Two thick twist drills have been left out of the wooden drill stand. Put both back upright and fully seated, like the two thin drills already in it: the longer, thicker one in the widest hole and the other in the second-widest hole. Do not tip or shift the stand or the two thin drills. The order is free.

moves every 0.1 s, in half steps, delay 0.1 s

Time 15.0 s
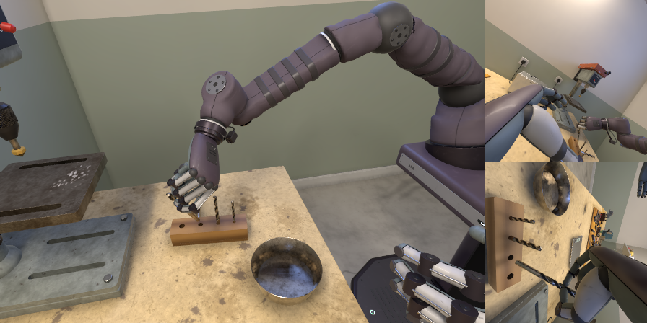C533 R460589358424561478544524414000t517530622i517550623m507538565r491537557l477535552e575521413 L548555299453520586588525542114t515524637i521391641m504391641r487390636l472389618e652490293

R507520506
R500516500
R497512495498500502500
R495508493
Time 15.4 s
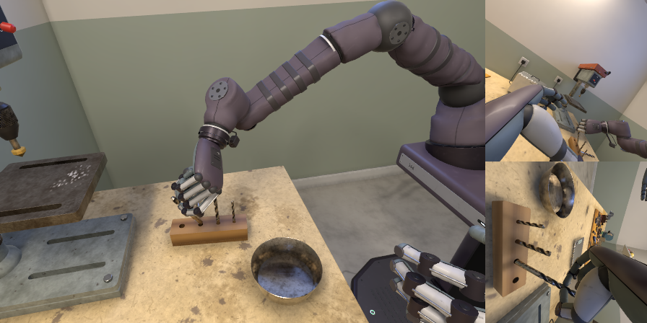C533 R461593359424560477545524414000t517530622i517550623m507538565r491537557l477535552e575520413 L548555299453520586588525542114t515524637i521391641m504391641r487390636l472389618e652490293

R495506495497500503500
R500502502492500506500
R506498508490498508500
R510496512487498511500
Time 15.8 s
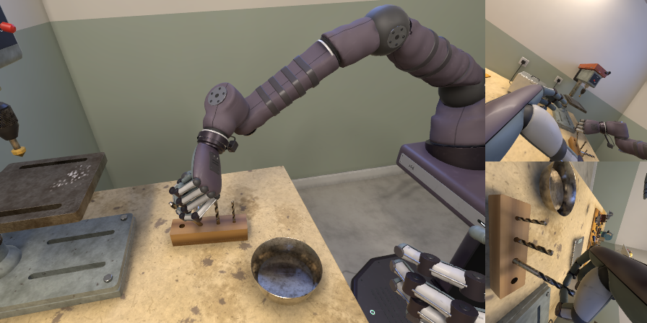C533 R460594357423559476545523413000t516530622i517550623m507538565r491537557l477535552e574522413 L548555299453520586588525542114t515524637i521391641m504391641r487390636l472389618e652490293

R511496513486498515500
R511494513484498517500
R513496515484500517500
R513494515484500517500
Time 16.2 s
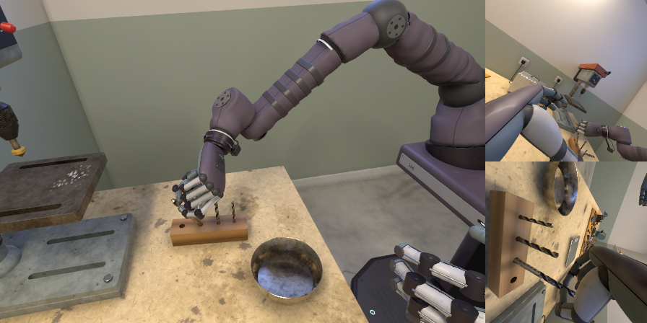C533 R461593359419551471544519412000t516530622i517550623m507538565r491537557l477535552e574519418 L548555299453520586588525542114t515524637i521391641m504391641r487390636l472389618e652490293

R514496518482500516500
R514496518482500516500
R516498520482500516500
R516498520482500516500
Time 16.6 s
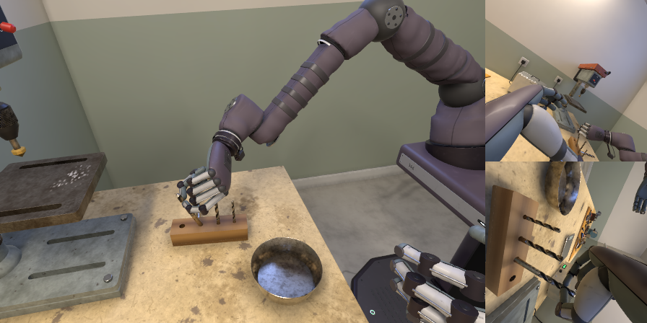C533 R463592361415540466543514411000t516530622i517550623m507538565r491537557l477535552e575516423 L548555299453520586588525542114t515524637i521391641m504391641r487390636l472389618e652490293

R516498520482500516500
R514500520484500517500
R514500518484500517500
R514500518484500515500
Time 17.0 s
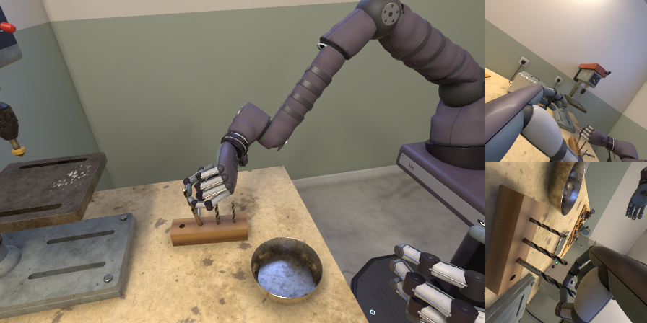C533 R465592364412528462541509409000t516530622i517550623m507538565r491537557l477535552e575516427 L548555299453520586588525542114t515524637i521391641m504391641r487390636l472389618e651490293

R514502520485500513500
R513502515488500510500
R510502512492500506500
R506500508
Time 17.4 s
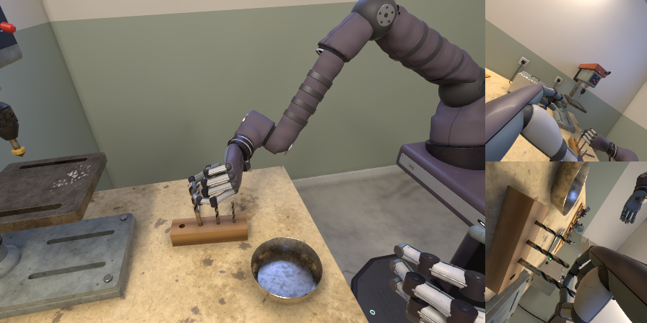C533 R467592366410518460541504409000t517530622i517550623m507538565r491537557l477535552e574517429 L548555299453520586588525542114t515524637i521391641m504391641r487390636l472389618e652490293

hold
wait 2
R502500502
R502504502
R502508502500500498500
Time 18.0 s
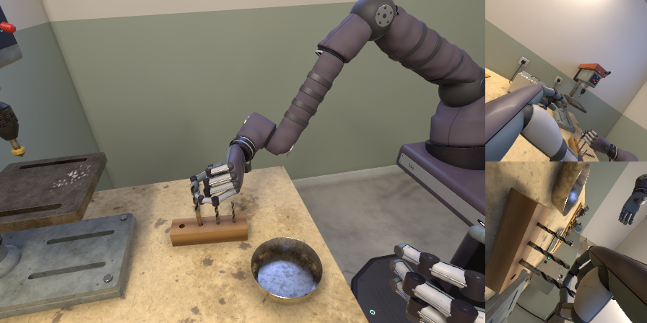C533 R467592367410516460541504409000t517530622i517550623m507538565r491537557l477535552e573517430 L548555299453520586588525542114t515524637i521391641m504391641r487390636l472389618e652490293

R502510502
R502510500500500498500
R502512500500500498500
R502510500500500498500
